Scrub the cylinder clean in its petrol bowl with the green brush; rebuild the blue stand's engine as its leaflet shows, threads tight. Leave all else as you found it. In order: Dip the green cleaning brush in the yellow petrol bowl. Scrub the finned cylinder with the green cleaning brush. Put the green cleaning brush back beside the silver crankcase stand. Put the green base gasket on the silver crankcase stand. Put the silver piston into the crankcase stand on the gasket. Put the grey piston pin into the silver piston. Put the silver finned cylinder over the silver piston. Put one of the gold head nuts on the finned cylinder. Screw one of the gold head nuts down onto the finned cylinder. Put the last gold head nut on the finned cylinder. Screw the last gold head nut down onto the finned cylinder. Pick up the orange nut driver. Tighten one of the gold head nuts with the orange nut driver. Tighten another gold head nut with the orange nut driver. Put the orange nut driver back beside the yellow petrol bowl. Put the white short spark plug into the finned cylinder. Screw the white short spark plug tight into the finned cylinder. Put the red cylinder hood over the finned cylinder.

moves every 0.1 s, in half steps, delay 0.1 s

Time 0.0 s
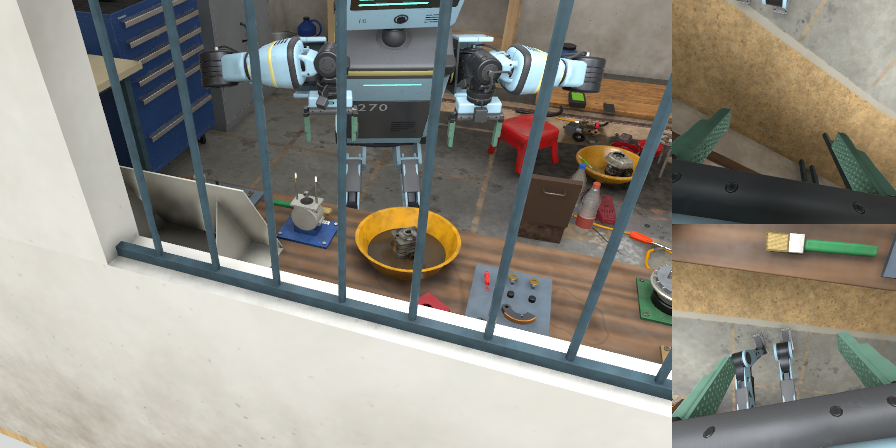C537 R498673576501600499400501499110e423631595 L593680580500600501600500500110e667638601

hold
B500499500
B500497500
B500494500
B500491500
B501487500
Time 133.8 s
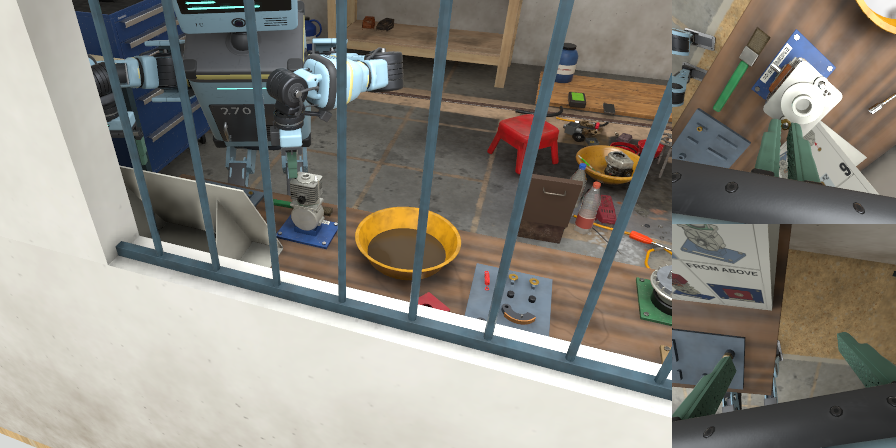C537 R365673545500600500400500499110e309636596 L474671527501600500500500400009e531627579

L501500506500618500500
L503500506500618500500e508510501
L505500505500614500500
L504500504500602500500
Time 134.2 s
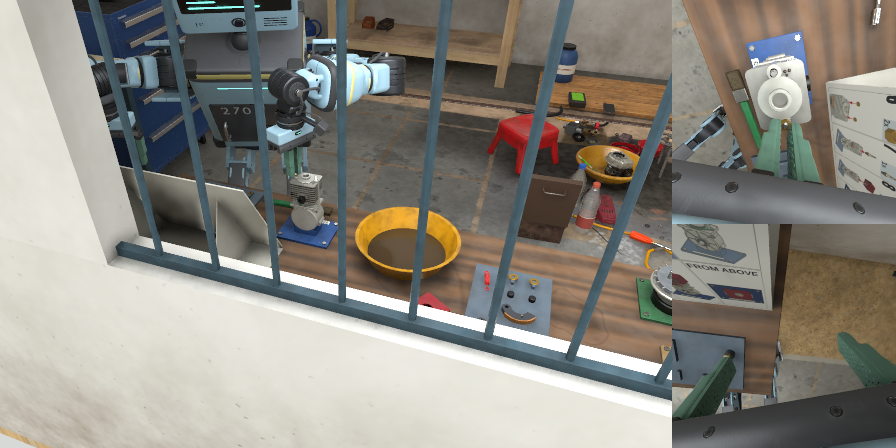C537 R365673545500600500400500499110e309636596 L475671528500600500422500437009e532629578

L504500504500584500510e504506500
L502500502500550500506
hold
hold
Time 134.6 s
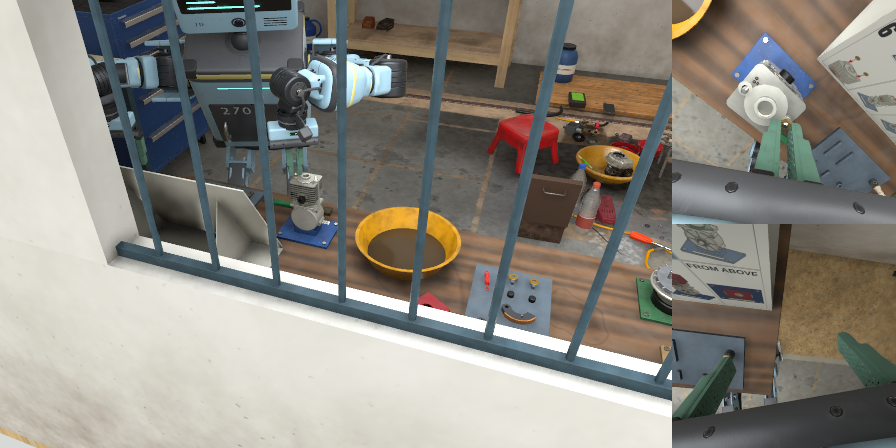C537 R365673545500600500400500499110e309636596 L475671528500600500401500483009e533631578

hold
hold
L500500500500492500500
L498500498500450500500
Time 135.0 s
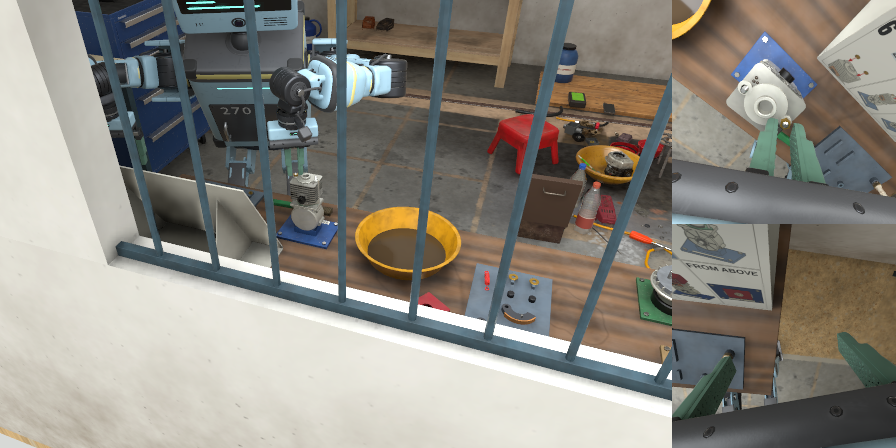C537 R365673545500600500400500499110e309636596 L475671529500600500402500482015e533631578

L496500498500406500500e496492500
L494498497500386500500
L495498495500384502500e492488499
L497502494500382502500
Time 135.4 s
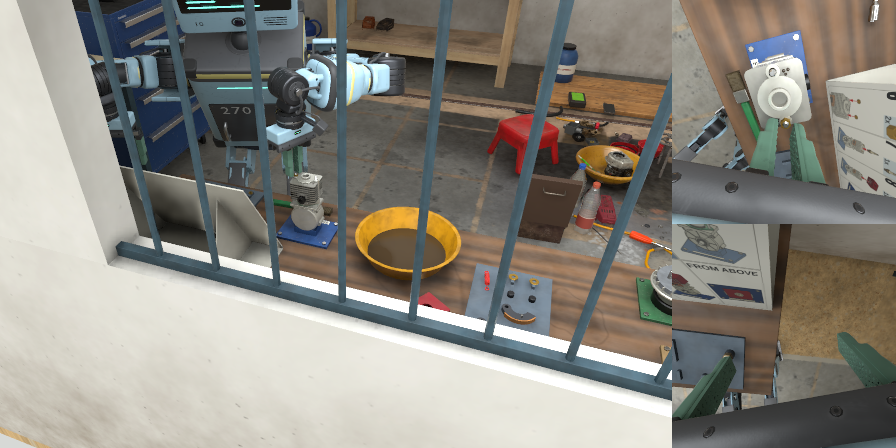C537 R365673545500600500400500499110e309636596 L474671528500600500444500417015e532629578

L497500494500382500500e494486503
L499500494500382500500
L499498494500384500500e495482505
L502500496502398500500
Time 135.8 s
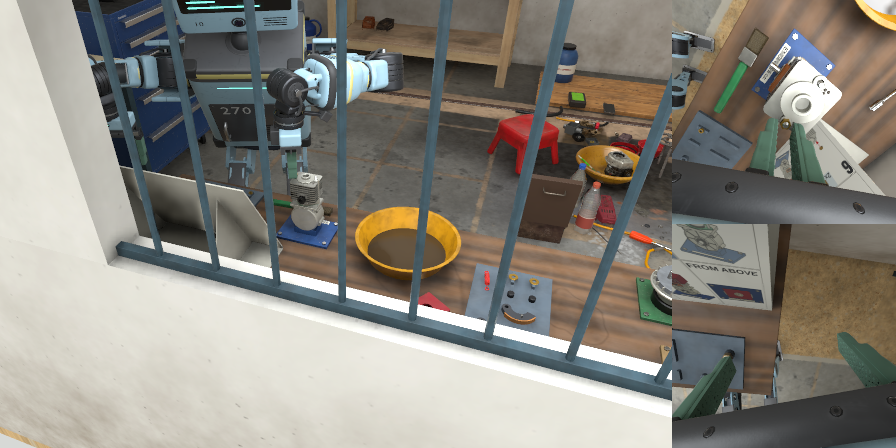C537 R365673545500600500400500499110e309636596 L474671527501600500529500404015e531626579

L502500496500416500485
L502502498500450500500
hold
hold
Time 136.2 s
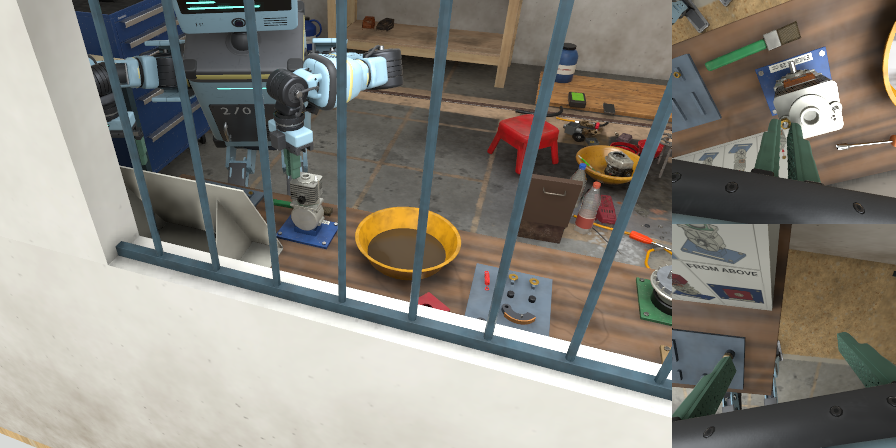C537 R365673545500600500400500499110e309636596 L475671526501600500564499424009e530625579

L500500502500508500500
L498500504500550500500e502502500
L499500506500594500500
L499500506500614500500e506510499
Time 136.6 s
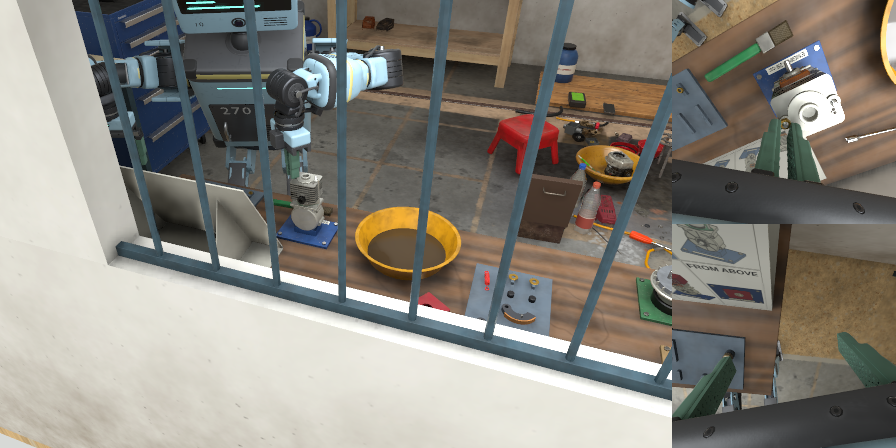C537 R365673545500600500400500499110e309636596 L474671526501600500543499410009e530625579

L499500508500618500500
L501500508500618500500e508514499
L503500506500618500500e506510499
L505500505500616500500
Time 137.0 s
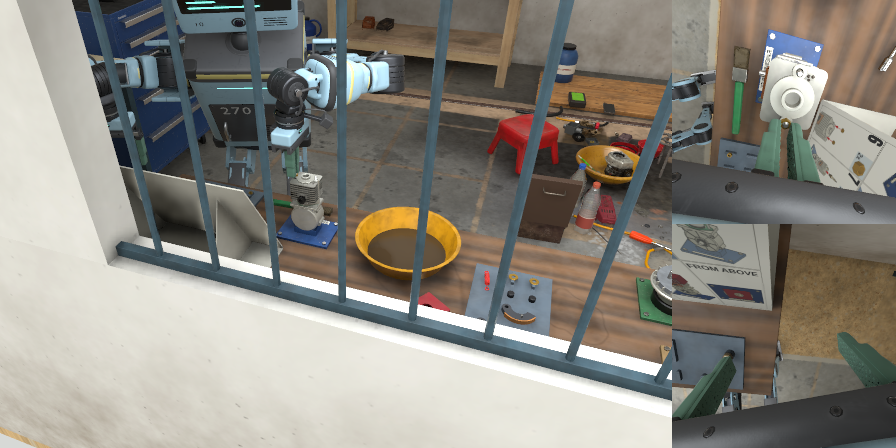C537 R365673545500600500400500499110e309636596 L474671528500600500456500410009e532628579

L505500505500614498500
L504500504500602498500e504508500
L504500502500584500510
L504500502500548500506
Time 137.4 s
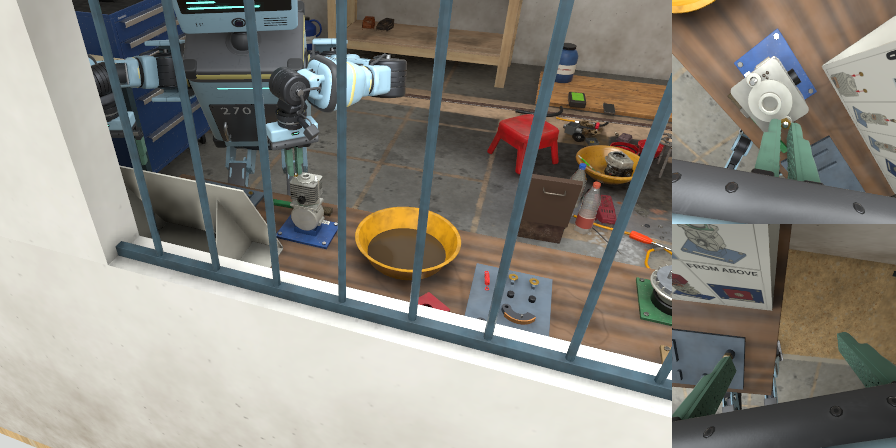C537 R365673545500600500400500499110e309636596 L475671529500600500405500469009e533631578

L502500500500516500500
hold
L498500500500492500500
L496500500500450500500e496490500
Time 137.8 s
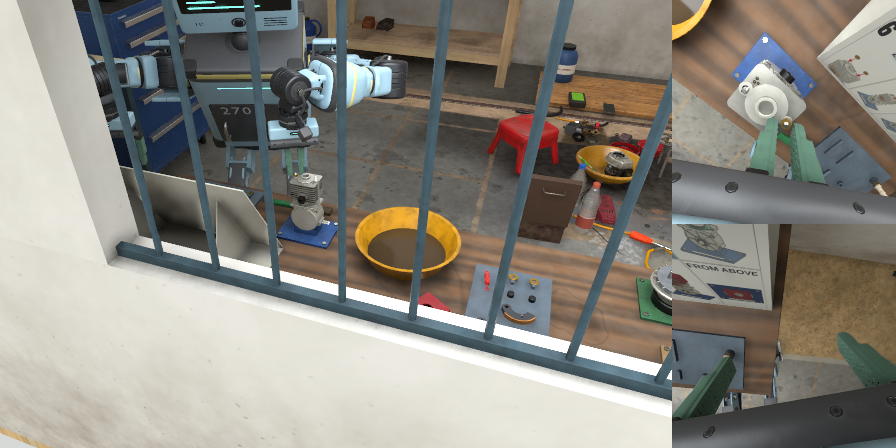C537 R365673545500600500400500499110e309636596 L475671529500600500402500481015e534631578

L496500498500406500500
L496500496500386500500e492488499
L495502495500384500500
L495500495500382502500e492484501
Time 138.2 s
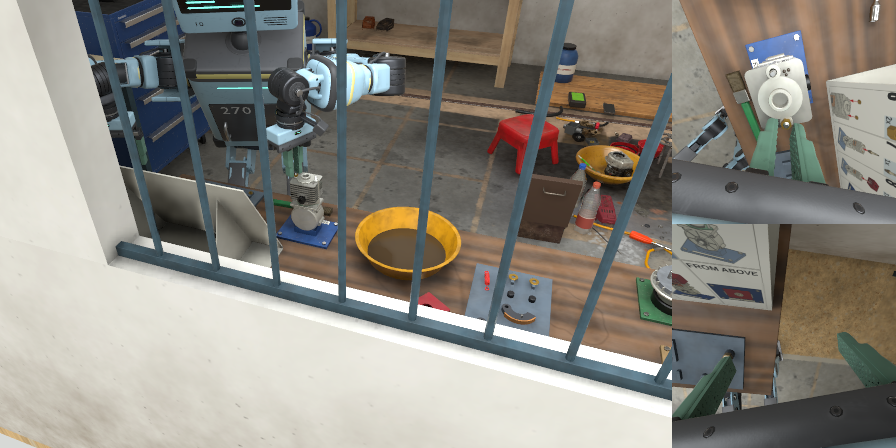C537 R365673545500600500400500499110e309636596 L475671528501600500435500424015e533630578

L497500494500382502500
L499498494500382500500
L499500494500384500500e492486501
L501500494500398500500
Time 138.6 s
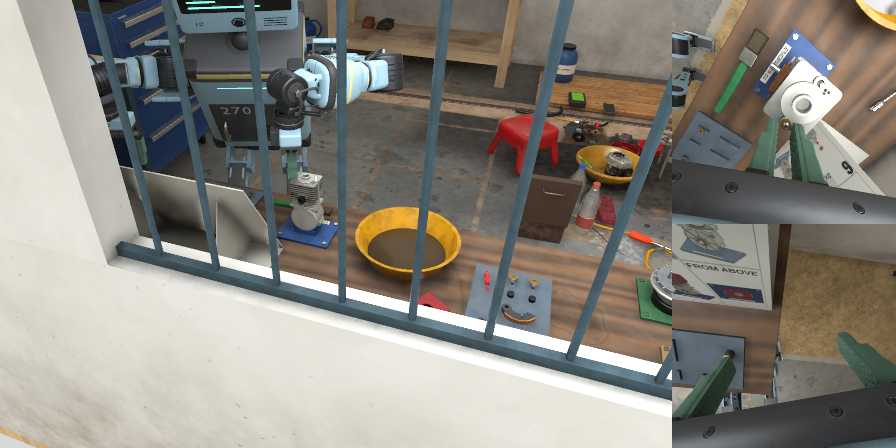C537 R365673545500600500400500499110e309636596 L474671527501600500519500402015e531627579

L504498496500418500485
L502500498500452500500
L500500500500484500500
hold
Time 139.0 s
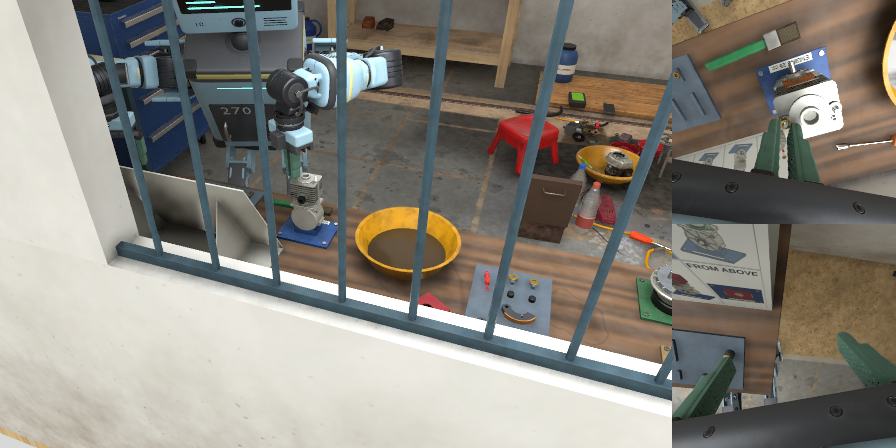C537 R365673545500600500400500499110e309636596 L475671526501600500564499423009e530625579

L500500502500508500500
L498500504500550500500e502502500
L497500506502594500500
L499500506502614500500e504508500
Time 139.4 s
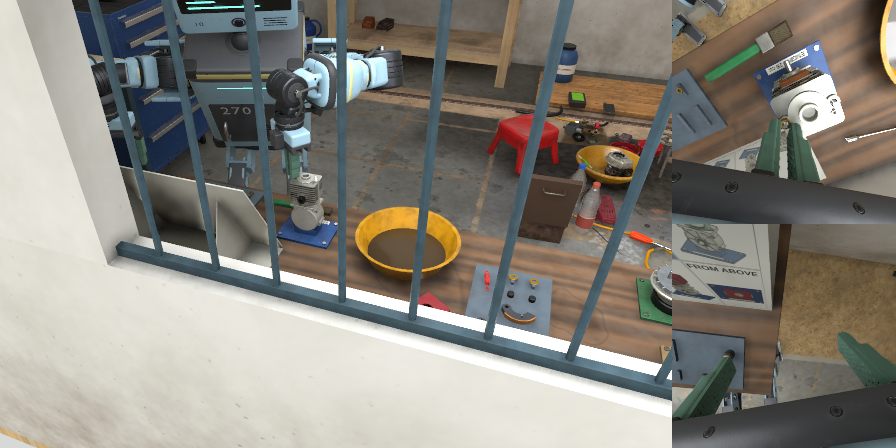C537 R365673545500600500400500499110e309636596 L474671526501600500543499410009e531625579

L499500506500616500500
L501500506500604500500
L501500506500586500500
L500500504500550500500e504502502
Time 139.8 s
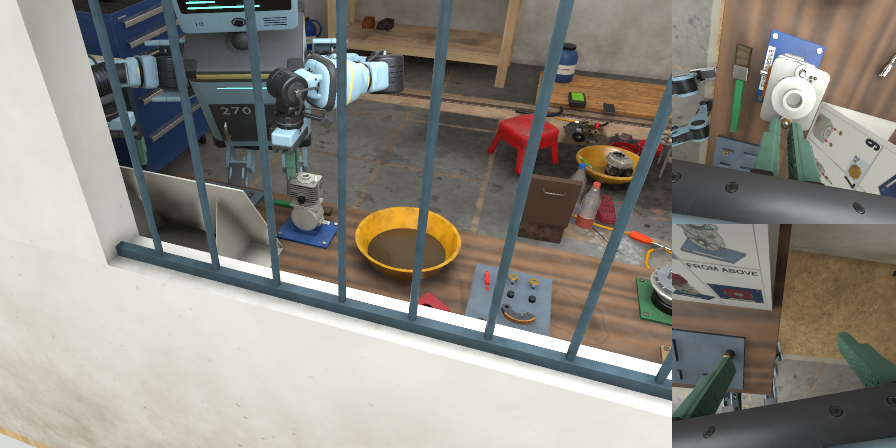C537 R365673545500600500400500499110e309636596 L474671528500600500458500409010e532629578

L500500502500518500500
hold
hold
L500500500500500500510
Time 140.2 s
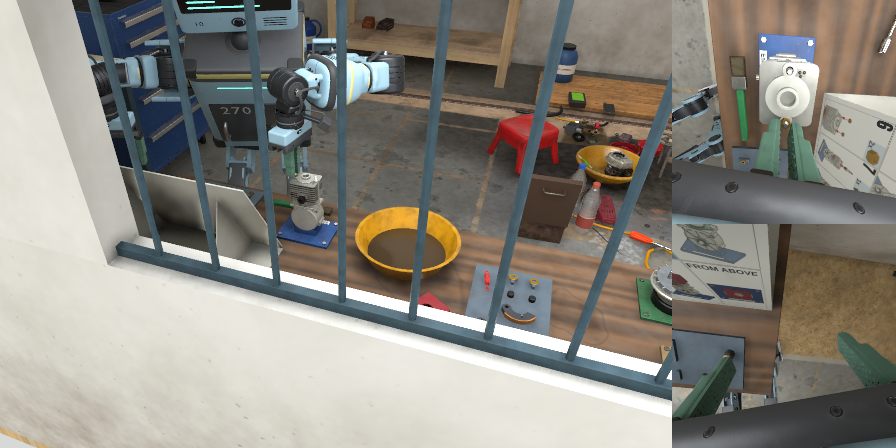C537 R365673545500600500400500499110e309636596 L474671528500600500451500413010e532628578

L500500500500500500506
hold
hold
hold
